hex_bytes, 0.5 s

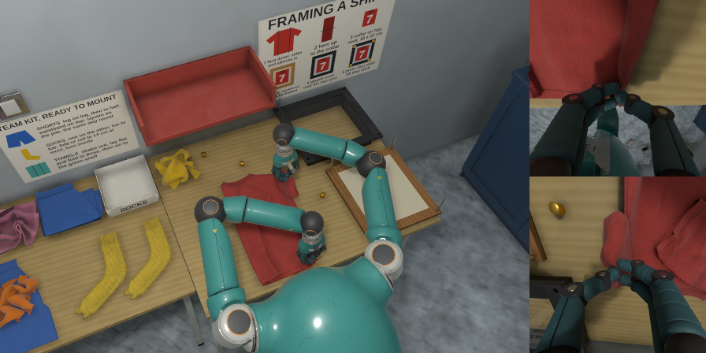R 93 1411 1030, 8 100 2, -90 8 -43, 0, tips 0 -5 142, 12 7 144, -12 7 145. L 172 1456 727, 9 100 3, 91 -9 40, 0, tips 0 5 142, 12 -6 144, -12 -6 145. Base. Camera 1491, 1 81 59, 100 -1 0

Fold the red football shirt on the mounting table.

806A276D18AB800804FF48008008008007F27F98007F37F98017767B170D80A801FFF800800800800800800800800800800800800
